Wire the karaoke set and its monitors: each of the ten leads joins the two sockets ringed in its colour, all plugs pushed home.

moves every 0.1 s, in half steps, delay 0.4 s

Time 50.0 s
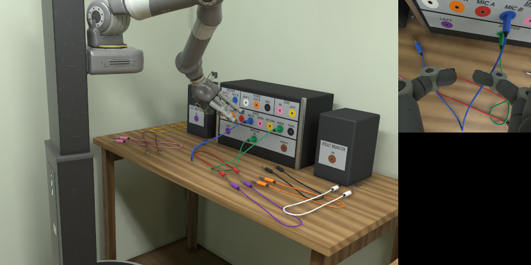C515 R515609706543582538573493432022t500476657i530620661m500522660r470625657e508490610

R475574559i500505496e512584577
R493578545499500498500e503578554
R506564528i500501498e497558533
R511544513e497530516
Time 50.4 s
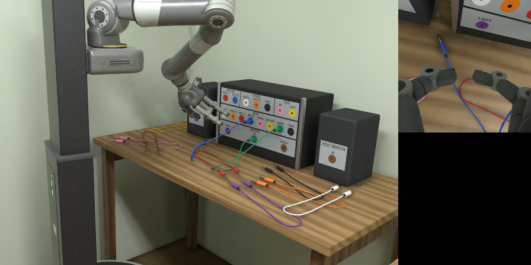C515 R502620722544582537575489435022t500476657i530622660m500522660r470625657e515509630

R508520504e499512503
Ri500501500e499504498
R500498500i500500501
R500500500i500500501
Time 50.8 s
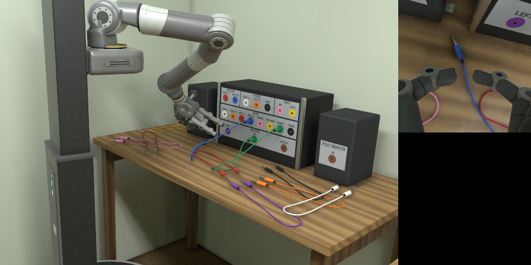C515 R501635731545581537575487435022t500476658i530624657m500522660r470625657e515522640

R504506505498500501500
R515522518496502506500
R524540529493504509500i500501499
R527552533491504510500i500502498e497514544
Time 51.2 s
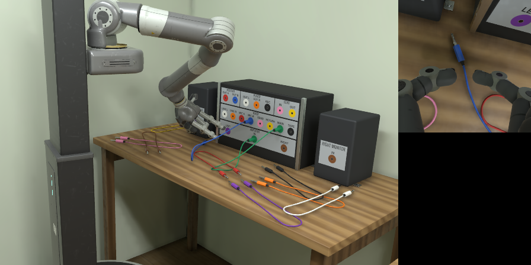C515 R501636731545581537575488435022t500476658i530625657m500522660r470625657e515523639

R524554529492502507500e496520540
R515546516495500504500e495524526
R504532505497500503500
R501514502
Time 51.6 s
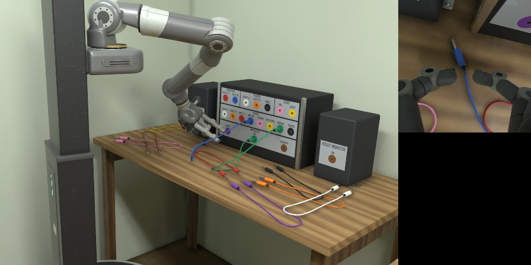C515 R505643736542585533574488434022t500476658i530623659m500522660r470625657e515525647

hold
Rt500498502
R501504497
Rt500502502i500502498m500495500
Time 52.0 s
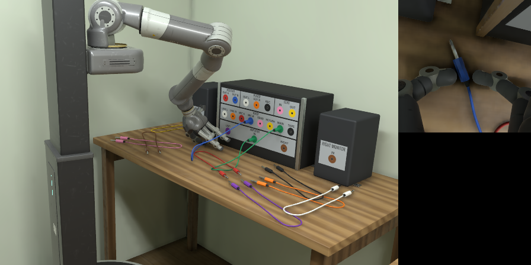C515 R508651739540587529574488434022t500477657i530623659m500522660r470625657e514528651

Rt500503502
Rm500495500
Rt500503501m500495500
Rt500503501m500499500
Rt500503499i500502498m500492496r500498502
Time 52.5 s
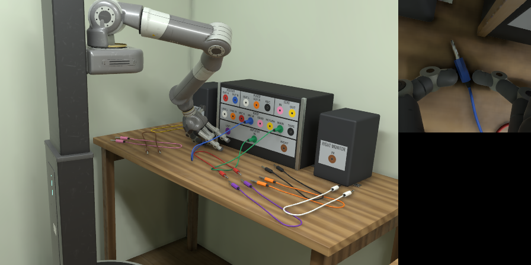C515 R507652739539587530574489434020t500478656i530623659m500521660r470625657e514528651

Rt500510494i500498501m500481488r500494505
Rt500516490i500495504m500472480r500493506
Rt500516489i500493505r500492506
Rt500519489i500495504m500471481r500492506
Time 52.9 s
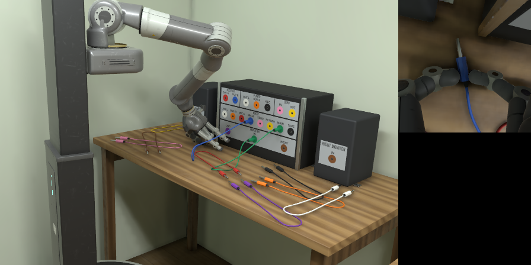C515 R507652739539587530574489434012t500481657i530622660m500516660r470625657e514528651

Rt500519488i500497502r500492506
Ri500499501r500492506
Rm500471480r500492506
R499500498t500520487i500497502
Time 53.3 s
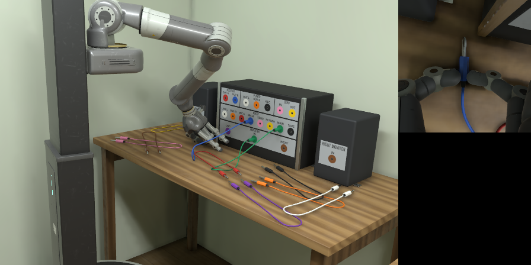C515 R507652739539587529574489434008t500482657i530611668m500513658r470618663e514528651

R492482496i500498501r500492505
R482458496r500492505
R472430493503502501500t500519487i500498501r500492505e507458485
R466410489t500518488i500496502m500472481r500492505e507446480
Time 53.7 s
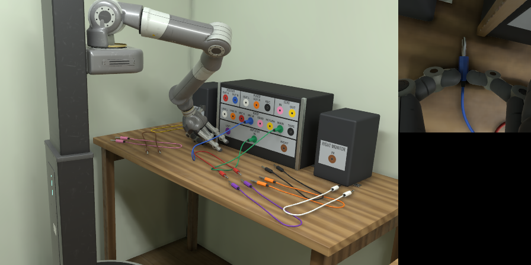C515 R507651739540587529574488434008t500482657i530609669m500513659r470615665e514528651

R469402486501502504500t500519487m500471479r500493504e506430481
R480404480500502506500i500496502r500496502
R501408468502498506500i500496502e500414442
R517412455505496507500i500496502r500498500e491416418
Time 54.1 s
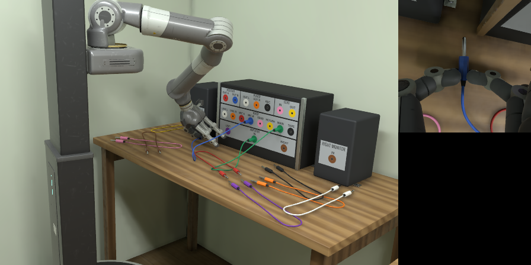C515 R504643738539587529574489434007t500482658i530607671m500513660r470606671e515522650

R533418445505500507500e483414408
R540422442504506505500i500497501r500497501e474416409
R543424443504510505500i500497501r500497501e465418419
R549428448503514503500e461418431
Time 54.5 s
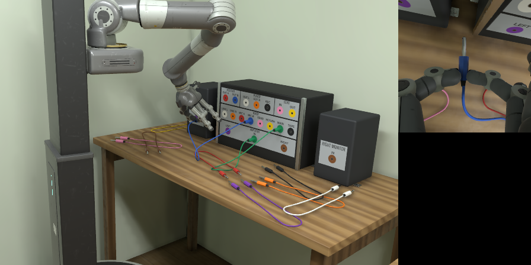C515 R500621733537588530574492433007t500482658i530602673m500513660r470599675e516505642

R564436459501516504500t500520486i500497501r500498501e462428450
R572448475501514502500e468444467
R568470494501508502500e482468487
R555494505500504500500t500518488i500499501m500474482r500499501e499494503
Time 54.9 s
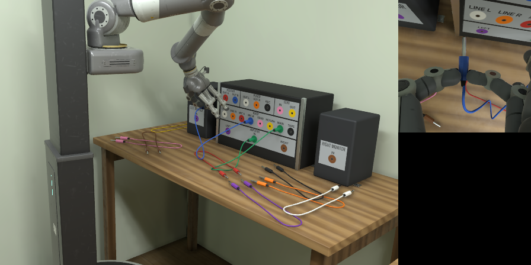C515 R509601719534588532571498429007t500482658i530597675m500513660r470596676e508481618

R539520507t500515490i500495502m500478486r500495502e511520507
R519534506t500511492i500494502m500483490r500494502e515532507
R507522502t500510493i500497501m500486492r500497501e510522503
Ri500501500r500501500
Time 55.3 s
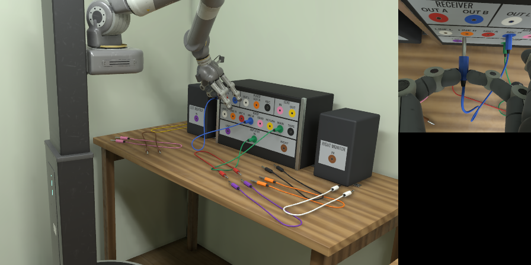C515 R524592715536588530564500424007t500482658i530594676m500513660r470594676e504474614

Rt500509494i500503499m500487493r500503499
Ri500503499r500503499
hold
Ri500502499r500502499
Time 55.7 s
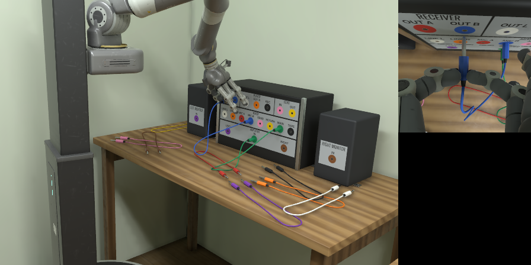C515 R528597716536588530564500423007t500482657i530590678m500513660r470590678e506478615

hold
hold
hold
hold
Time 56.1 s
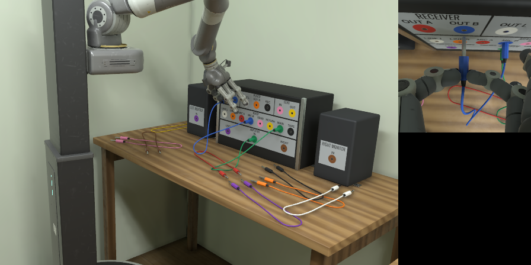C515 R528597716536588530564500423007t500482657i530593677m500513660r470593677e506478615

hold
hold
hold
R501500504497500503500
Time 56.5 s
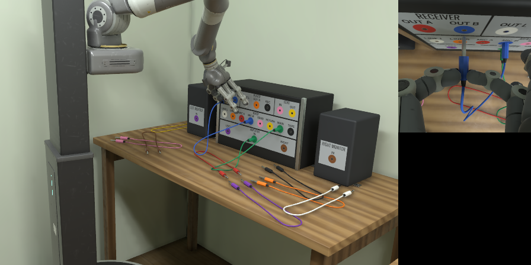C515 R528597716536588530564500423007t500482657i530594676m500513660r470594676e506478615

R505502507496502506500
R511502511
R515500511
R511498507
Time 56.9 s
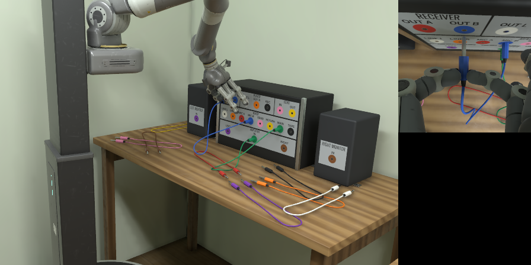C515 R528597716536588530564500423007t500482657i530594676m500513660r470594676e506478615

hold
hold
hold
hold
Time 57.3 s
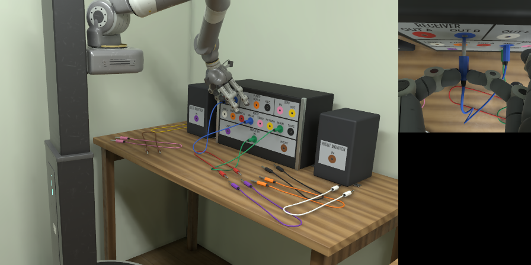C515 R530597718534590528563500423007t500482657i530594676m500513660r470594676e507477619

hold
hold
hold
hold
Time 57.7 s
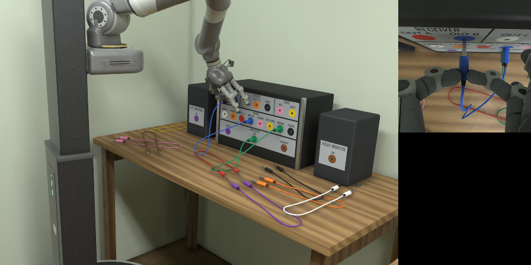C515 R530597718534590528563500423007t500483657i530594676m500513660r470594676e507477619

R506498504
R510498509
R512498510
R511498511
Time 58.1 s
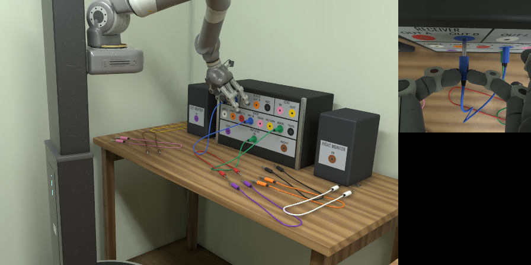C515 R530597718534590528563500423007t500483657i530594676m500513660r470594676e507477619

Rt500511493m500484490
R506498504t500513492m500481488
Rt500515491m500478486
Rt500517489m500475483
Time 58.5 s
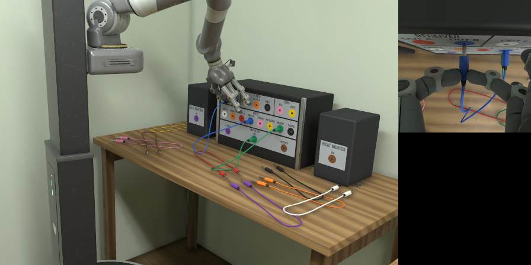C515 R532597720534590528563500423007t500483657i530594676m500513660r470594676e507477620

Rt500518488m500472480
Rt500519487m500470478
Rt500521486m500468477
hold
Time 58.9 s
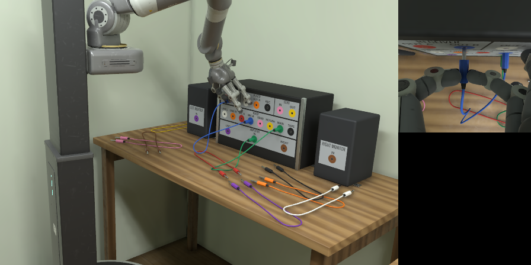C515 R533596720534590528563500423007t500483657i530594676m500513661r470594676e507476621

hold
hold
Rt500519487m500467475
hold
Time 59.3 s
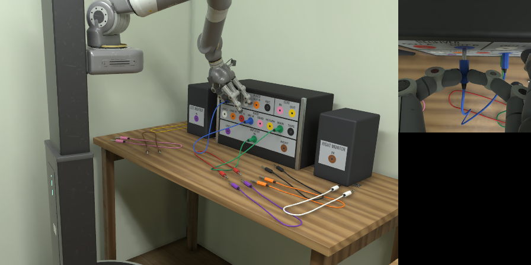C515 R533596720534590528563500423007t500484657i530594676m500514661r470594676e507476621

hold
R506500504497500503500e502500506
R507498506494500507500
R507500508494498507500
R505502509496498506500
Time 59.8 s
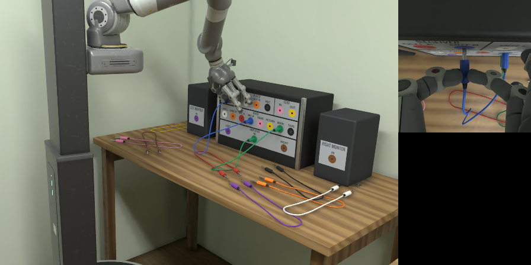C515 R533596720534590528563500423007t500484657i530594676m500514662r470594676e507476621

R504504505
R503504501502500499500
R504504500505500496500
R504502499505498496500m500466474
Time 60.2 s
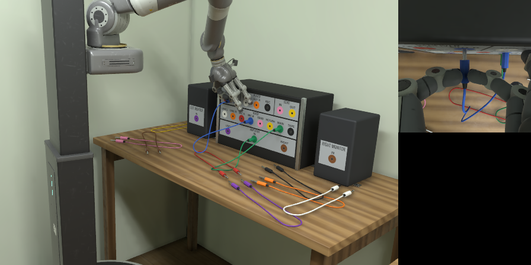C515 R533596721530592525564500423007t500485657i530595676m500514662r470594676e507475624

R504500500
R503500503498498501500
hold
hold
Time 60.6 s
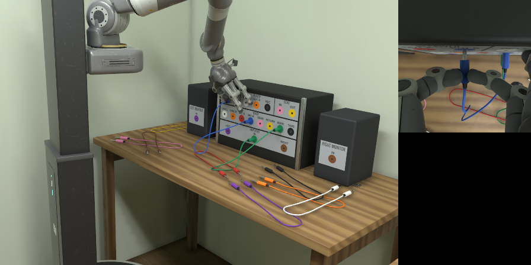C515 R533596721532591526563500423007t500485657i530595676m500514662r470594676e507476623

hold
R500500500500500500500
hold
hold
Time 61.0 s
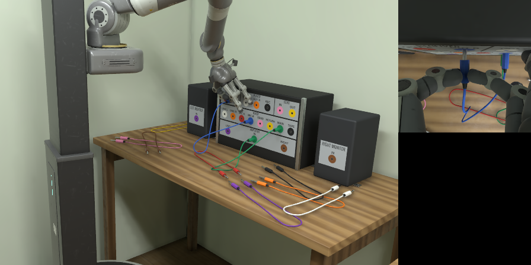C515 R533596721532591526563500423007t500485657i530595676m500514662r470594676e507475623

hold
Rt500516490m500470478
Rt500507496m500486492
Rt500499500m500501500
Rt500498500m500502500
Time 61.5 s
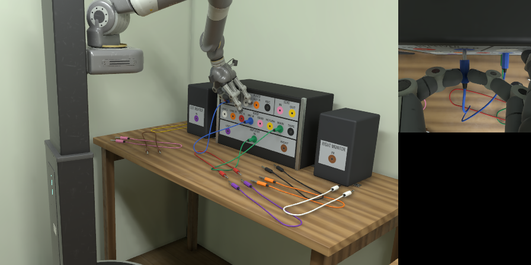C515 R533596721532591525563500422007t500485657i530594676m500514662r470594676e507475624

Rt500497500m500504500
Rt500497500
Rt500499500
hold
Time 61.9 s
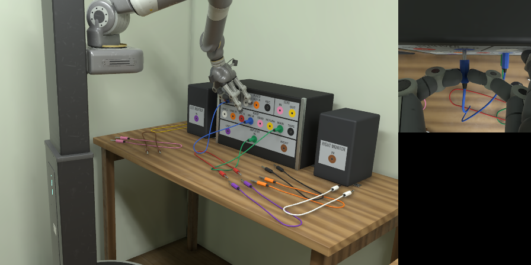C515 R533596721532591525563500422007t500484657i530594676m500514662r470594676e507475623

hold
R493496494502498499500
R484490487503496497500
R476492477507496491500i500507497r500507497
R473502474513496484500i500518490m500499499r500519490
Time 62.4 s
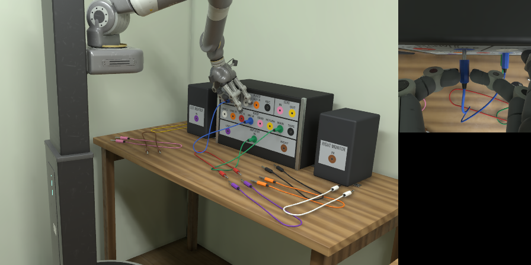C515 R533596721532591525563500422013t500482657i530594676m500518662r470594676e507475623

R477512479513496484500t500500501i500520488m500499498r500520489
R484518485509498490500i500518488m500499498r500516489
R491514493505500496500i500513491m500499499r500510492
Ri500509493r500509492
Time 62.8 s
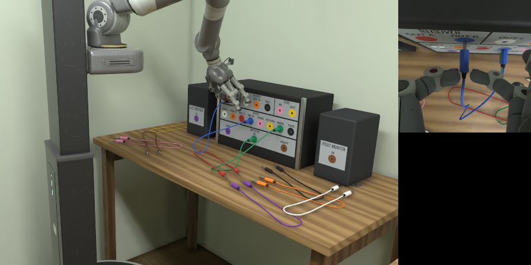C515 R529595717537587532565500424013t500482657i530602673m500518662r470602673e506476615

Ri500505496r500511491
R500500500
Rt500502500i500502498m500497500r500505496
Rt500505500m500495500
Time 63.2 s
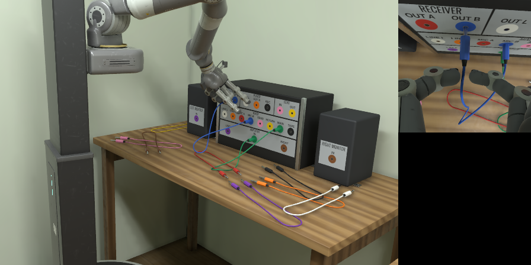C515 R526598715541584536566500425012t500482658i530621660m500517660r470615665e506482610

Rm500495500
Rt500504500m500494500
Rt500504500i500502498m500494500
Rt500504500
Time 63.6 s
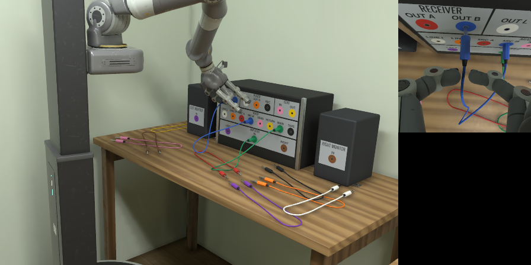C515 R526598715541584536566500425009t500482658i530624658m500515660r470625657e506482610

Rt500504500m500494500
R506500504t500505500m500494499
R512500510t500503498m500494496e504506505
R519498516t500511492i500500499m500481487r500499501
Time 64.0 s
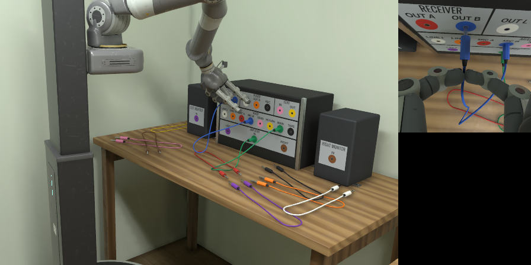C515 R526598715541584536566500425000t500487658i530622660m500509661r470623659e506482610

R522500519t500518487i500497503m500471477r500495504
R526500522t500521485i500494505m500466473r500492507
R528500524i500493505r500492507
R520500518i500493505r500492506
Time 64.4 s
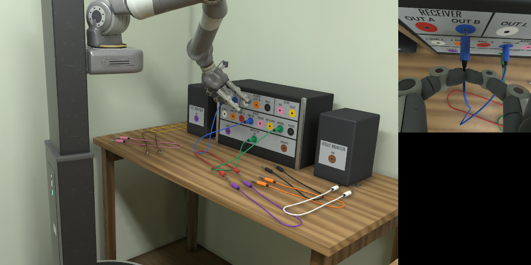C515 R528598716540584536566500425000t500489658i530621661m500508662r470622659e506483611

Ri500494504r500493505
Ri500493504
R520498514i500493504
Ri500493504r500501499
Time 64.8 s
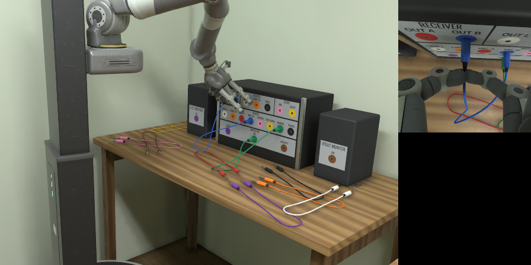C515 R530598718540584536566501425000t500489657i530613667m500508661r470615665e507482614

Ri500493504
Ri500494503
hold
Ri500497501
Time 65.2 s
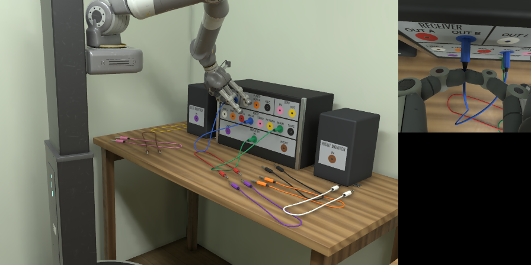C515 R530598718540584536566501425000t500489657i530604672m500508661r470606672e507482614

Ri500497501
Ri500497501
hold
hold
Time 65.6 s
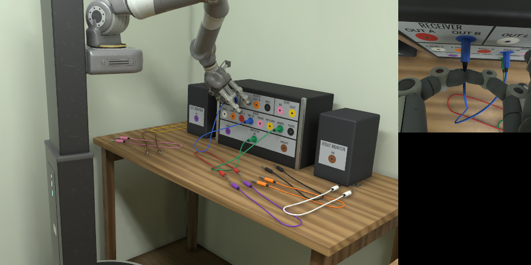C515 R530598718540584536566501425000t500489657i530598675m500508661r470603673e507482614

hold
R509500507m500467474
R500500500t500515490i500505498m500474480r500506496e499506492
R497502499t500501496i500518490m500492492r500513491
R495500498t500489500i500522487m500510498r500520485
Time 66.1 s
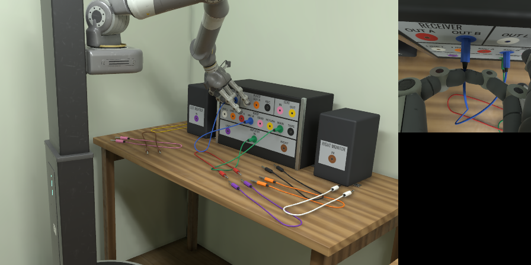C515 R530598718540584536566501425000t500489657i530595676m500508661r470603673e507482614

R482492485t500487500i500520486m500514499
R463482469500498500500t500487501i500514489m500515501
R450476446498496501500t500494501m500507501r500508493e470472454
R448482430496494501500r500505496e461470442
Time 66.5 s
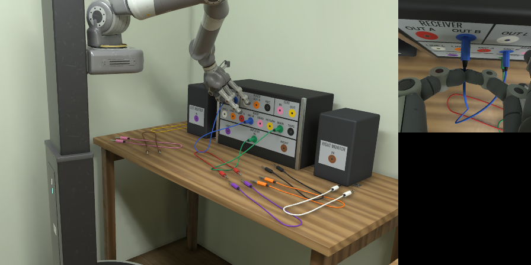C515 R529598718541584536566500425000t500489657i530602673m500508661r470606672e507483612

R469500424496490501500r500504496e458476434
R494522421494484500500r500501499e459486436
R513536416494478500500r500501499e457492437
R523544412496474500500
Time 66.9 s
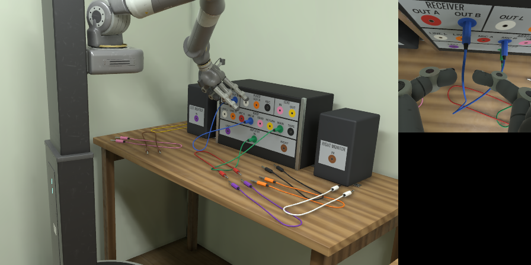C515 R522594711540584536567500426023t500476657i530623658m500522660r470621660e503479606

R524544410497472499500
R521544407499472498500
R520542405499472498500
R517540404499472498500
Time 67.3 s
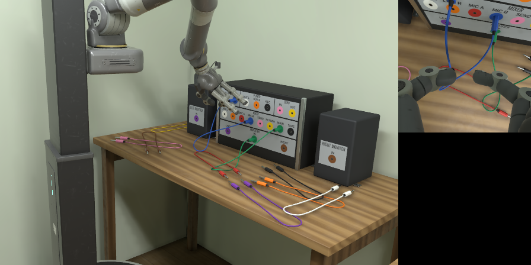C515 R520599691535586538577496436023t500476658i530624657m500522660r470625657e491475588

R517538404501472497500
R517538404501474497500
R515538404501474497500
R515538404503474497500
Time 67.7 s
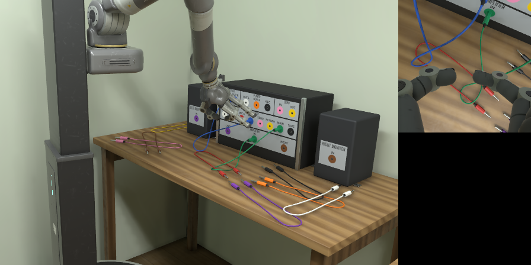C515 R524608673529585543588494452023t500476658i530624657m500522660r470625657e485473582

R515538403503476497500
R515536403504476499500e503526490
R515534404504476499500e505530492
R518532406501476497500e501534487
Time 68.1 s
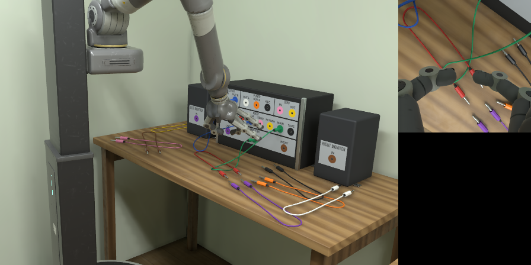C515 R528617649520584550597492475023t500476658i530624657m500522660r470625657e480475576

R517530402501478497500
R518528399501478497500
R519526403501478497500
R519522409502480499500
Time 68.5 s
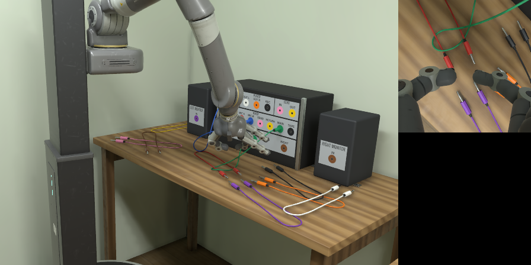C515 R531624629513582555599491491023t500476658i530624657m500522660r470625657e480480574

R515518426500486500500
R513512448499490498500
R505506474
hold
